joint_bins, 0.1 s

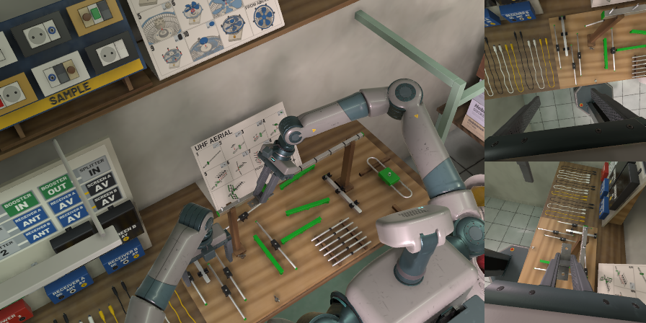R joints 112 20 -107 97 -57 51 -26, 583 83 338, -3 50 -86, 100 6 0, 25. L joints 120 68 -97 127 111 -100 59, 433 360 368, 0 0 -100, 0 -100 0, 128. Torso joints 756. Base. Camera -242 569 1666, 57 -30 -77, -53 -85 -6

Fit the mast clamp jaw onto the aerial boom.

125 118 129 114 128 130 127 3 128 128 128 128 128 128 128 255 128 128 128 128
